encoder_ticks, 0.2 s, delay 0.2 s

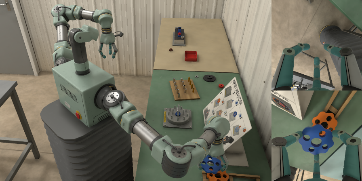R joints 111 100 -117 108 -128 102 -63, 292 -572 960, 0 -1 -100, -77 -64 0, 91, tips 0 -51 146, 48 27 146, -48 27 146. L joints 142 52 -118 124 -90 104 -46, 354 250 1195, 0 0 -100, 22 -97 0, 45, tips 0 31 147, 27 -15 147, -27 -15 147. Torso joints 426. Base. Camera -473 -949 1965, 53 61 -59, 74 -67 -4
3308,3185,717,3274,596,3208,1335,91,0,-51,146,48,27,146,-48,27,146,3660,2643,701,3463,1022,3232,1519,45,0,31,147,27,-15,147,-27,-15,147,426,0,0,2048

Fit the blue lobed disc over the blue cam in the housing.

3285,3090,733,3461,613,3209,1607,76,0,-26,142,12,7,137,-13,7,137,3660,2643,701,3464,1022,3232,1521,45,0,31,147,27,-16,147,-27,-15,147,426,0,0,2048
